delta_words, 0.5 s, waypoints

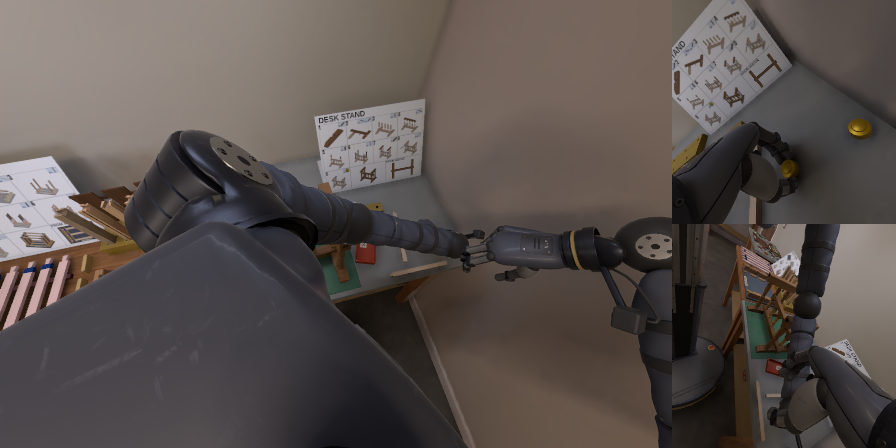R 298 475 155, -2 100 1, -92 -3 39, 47, tips 15 16 124, 23 78 125, 6 78 125, -10 40 66, -21 39 59. L 301 788 372, 0 100 1, 25 1 -97, 24, tips 14 -25 125, 24 -64 126, 6 -63 126, -10 -40 66, -22 -39 60. Base. Head 54 61. Camera 801, 0 88 48, 100 0 0

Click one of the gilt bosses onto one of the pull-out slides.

R away 1 tipaway 0 close 1t501500500m500500500r500500500l500500499 L left 2 down 3 away 2 tipaway 0 close 18t503483496i499507498m500507497r500500497l501500498 B500500500
